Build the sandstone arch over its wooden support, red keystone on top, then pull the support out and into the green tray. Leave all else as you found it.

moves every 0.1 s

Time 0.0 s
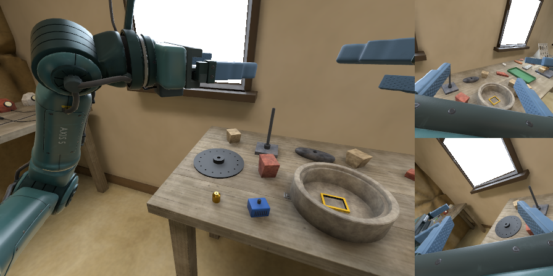C527 R558509318461507592587534535110e623565254 L513509333586507551551506414110e424565320 E518527

hold
E491501
E469502
E437504
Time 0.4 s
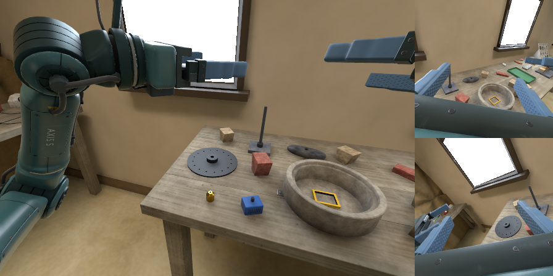C527 R552509321455507589585534540110e621565262 L507509334582507556556506417110e419565315 E514528

E403507
E375509
E358510
E352510
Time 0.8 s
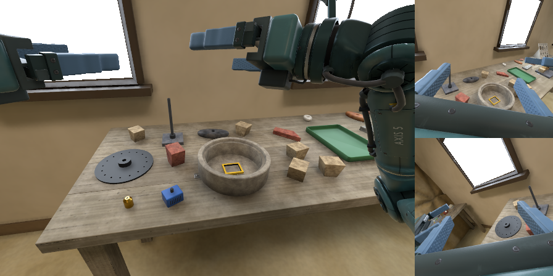C529 R498508333416507554553534577110e588564316 L453508321543507590590506456110e386564261 E484530

E360509
E379508
E409506
E444504
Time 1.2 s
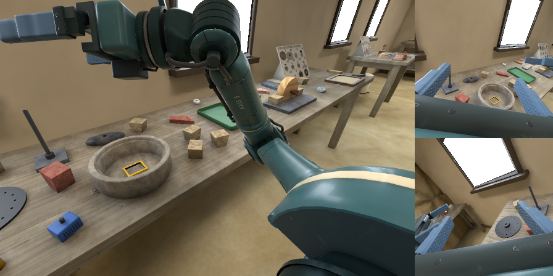C531 R448508318401507508510534594110e535563346 L414508286495507600600506505110e384564201 E455532

hold
hold
hold
hold
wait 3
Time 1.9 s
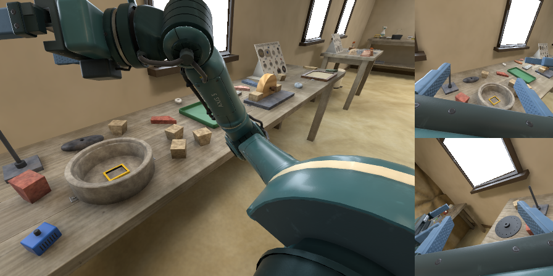C532 R443508314400507502504534594110e528563348 L411508280489507599599506511110e386564194 E452532

R500496500e500496500 L500496500e500496500
R500489500e500489500 L500489500e500489500
R500482500e500482500 L500482500e500482500
R500476500e498476500 L500476500e499476501
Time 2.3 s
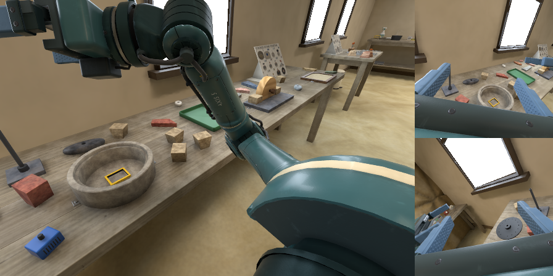C532 R443507314400507502504534594110e528564348 L410507280489507599599506511110e386564194 E452532

R500474500e497475501 L500474500e499475503
R500477500e498478500 L500477500e499478502
R500480500e500480500 L500480500e500480500
R500480500e501480500 L500480500e500480499
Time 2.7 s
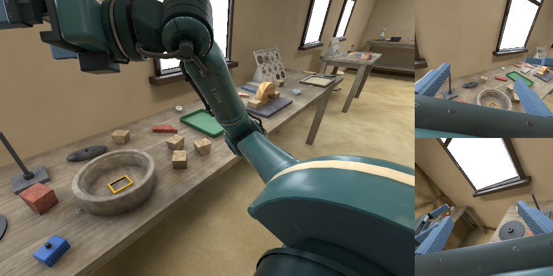C532 R443506314400507501504534594110e527562348 L410506280489507599599506511110e386563194 E452532

R500481499e501480500 L500481500e500481499
R500481500e500481500 L500480500e500481500
R500480500e500481500 L500480500e500480500
R500480500e500480500 L500480500e500480500
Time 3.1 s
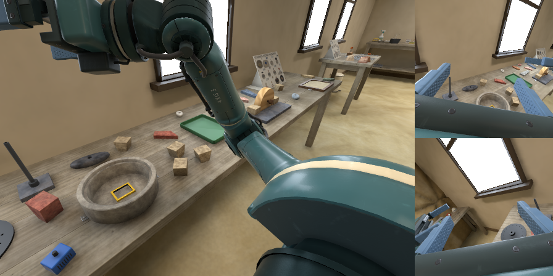C532 R443506314400507502504534594110e527563348 L410506280489507599599506511110e386563194 E452532

R500482500e501482500 L500483500e500482499
R500487500e503486499 L500487500e501486497
Re504493499
hold
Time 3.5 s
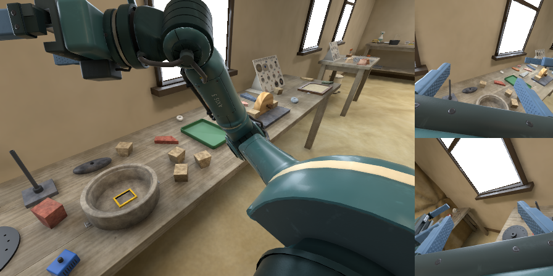C532 R443508314400507501504534594110e528563348 L411508280489507599599506511110e386564193 E452532

hold
hold
hold
E502500
E518504
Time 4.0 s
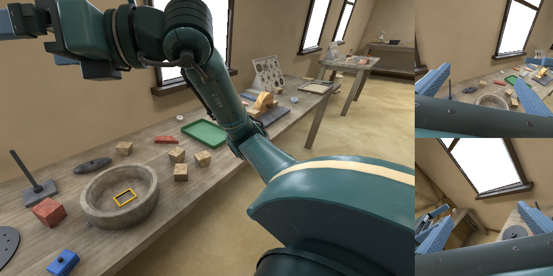C532 R443508314400507502504534594110e528563348 L411508280489507599599506511110e386564194 E452532

E547510
E581517
E610523
E627526
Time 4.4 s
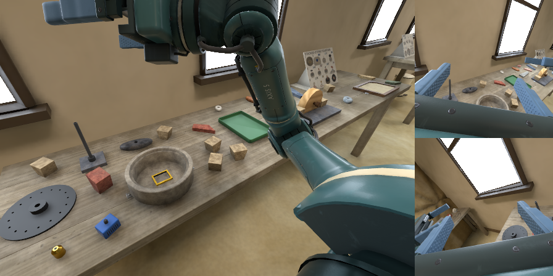C535 R469506328404507529529534589110e560562337 L428506304516507598598506483110e381562227 E468535

E628527
E611523
E580517
hold
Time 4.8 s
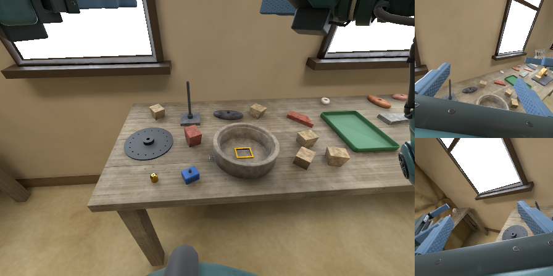C541 R520504333429507570568534565110e605559298 L473504331561507579579506439110e395560286 E496541

hold
hold
hold
hold
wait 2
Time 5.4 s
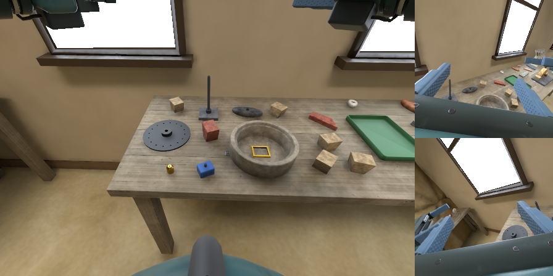C542 R527504332434507575572534560110e609559291 L480504333566507575574506434110e400560293 E500542

B502499500
B511493499
B523486497
B536478496
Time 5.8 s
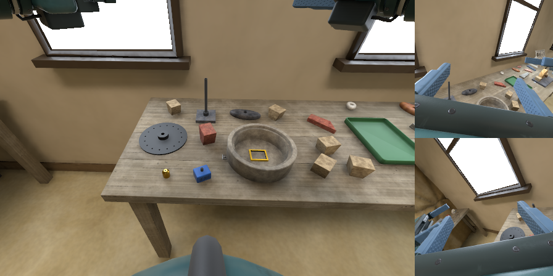C542 R527504332435507575573534560110e608559290 L480504333566507575574506434110e399560292 E500542

B545472495
B550469495
B551468495
B549470495
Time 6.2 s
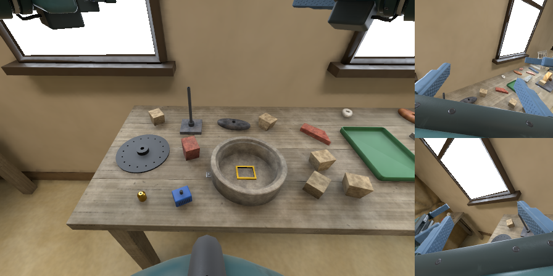C542 R527504332434507575572534560110e608559289 L480504333566507575574506434110e398560290 E500542

B544473495
B534479496
B522486497
B510494499
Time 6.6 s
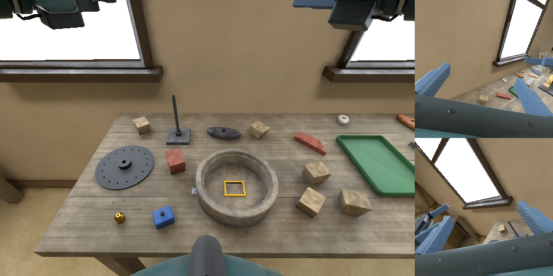C542 R527504332434507575572534560110e609559290 L480504333566508575574506434110e399560292 E500542

hold
hold
hold
hold
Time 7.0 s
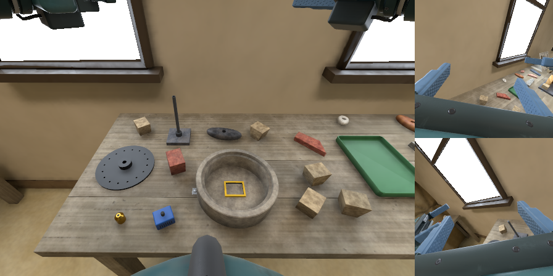C542 R527504332434507575572534560110e609559291 L480504333566507575574506434110e400560293 E500542

hold
hold
R502507504499500499486 L494500508497495500486
R504516510499500497500 L487501517494489500500
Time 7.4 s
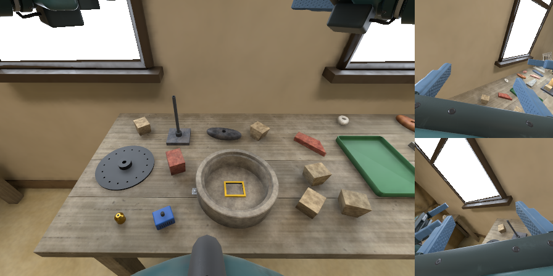C542 R528506333435509575573534560100e610560291 L479504335562510578578504437103e400559294 E500542

R507525516498499495500 L480502526491483499500
R508530518498499494500 L474502532489479499500
R509534520498499494500 L471502535487476500500
R510535521497499494500 L470502535487476500500
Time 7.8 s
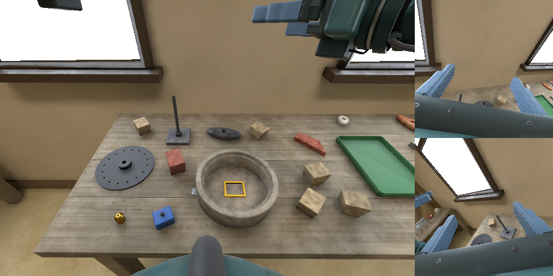C542 R531519341434516574575529560096e613566285 L468505349536524590593496464096e401552296 E500542

R510536522497499494500 L470503535487475499500
R510535521497499493500 L470503534487475499500
R510535521497499493500 L471504533487476500500e508471507
R510535521498499494500 L472506532487477500500e503468502
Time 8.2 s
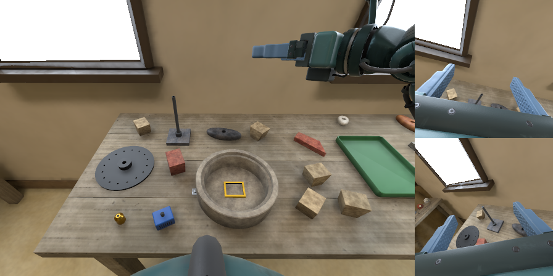C542 R535534350435526572576525560096e616571279 L455507364503541591600492500096e405542300 E500542

R510535521498499494500 L474513528489479500500e500473499
R510535522497499493500 L479524525491482500500e497484497
R510534522497499493500 L485536522494488499500e492492494
R509535521497499494500 L489545520496492499500e490507494
